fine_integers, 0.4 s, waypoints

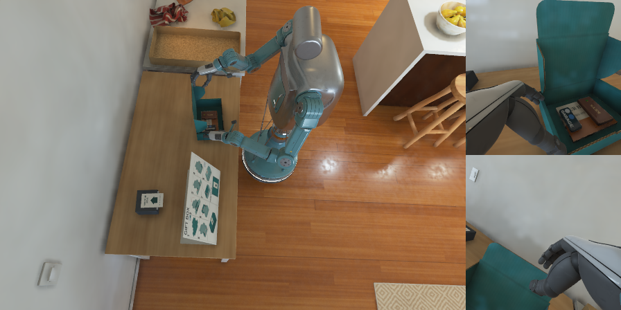R 553 -37 335, 37 26 -89, 93 0 38, 36, tips 15 21 124, 21 72 125, 4 72 125. L 477 132 105, 2 -60 -80, -100 -6 2, 93, tips 15 7 124, 21 -100 126, 4 -101 125. Base. Camera 513 914 1544, -8 -40 -91, -100 7 6
55316,-3695,33539,20474,21557,6889,3579,1514,2117,12435,2089,7172,12536,432,7221,12522,47655,13204,10528,19082,-17860,6155,9288,1516,729,12414,2114,-10049,12578,431,-10070,12531,0,0,0

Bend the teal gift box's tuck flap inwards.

58684,-2260,30229,20099,21641,7103,2736,1513,2515,12435,2089,6772,12536,433,6820,12521,48869,13063,8894,19257,-17711,6216,9322,1508,731,12374,2118,-10035,12582,427,-10077,12488,6,-8,0
